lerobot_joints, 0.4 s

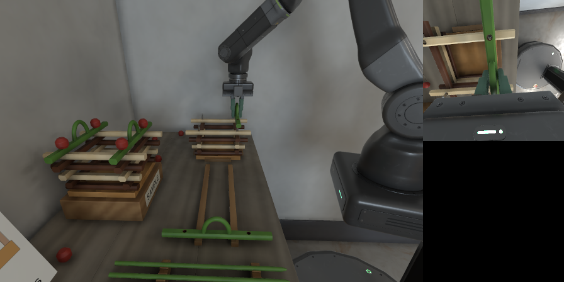R joints 15 38 88 0 53 58, 513 -192 157, 0 0 -100, -96 -29 0, 17. Torso joints 428. Base. Camera 331 597 397, 31 -86 -40, -94 -34 -1
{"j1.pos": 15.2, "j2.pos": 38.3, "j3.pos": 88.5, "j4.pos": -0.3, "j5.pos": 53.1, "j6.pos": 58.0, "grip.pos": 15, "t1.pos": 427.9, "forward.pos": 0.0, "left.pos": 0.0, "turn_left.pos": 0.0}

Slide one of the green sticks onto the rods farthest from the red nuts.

{"j1.pos": 15.2, "j2.pos": 40.7, "j3.pos": 89.4, "j4.pos": -0.3, "j5.pos": 49.8, "j6.pos": 58.0, "grip.pos": 8, "t1.pos": 427.9, "forward.pos": 0.1, "left.pos": 0.0, "turn_left.pos": 0.0}
